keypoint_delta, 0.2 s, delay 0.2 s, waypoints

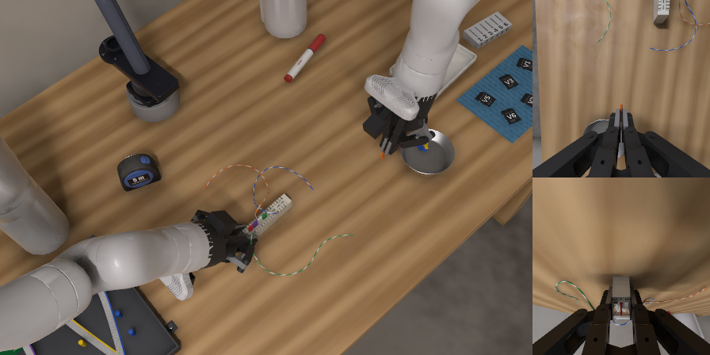R -99 919 381, 46 78 43, -68 0 73, 19. L 160 848 519, -15 98 -14, -69 0 73, 1. Camera 948, -6 88 47, 100 6 0

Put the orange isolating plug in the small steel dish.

R500510499485502512512502485 L575531530504500495498500502
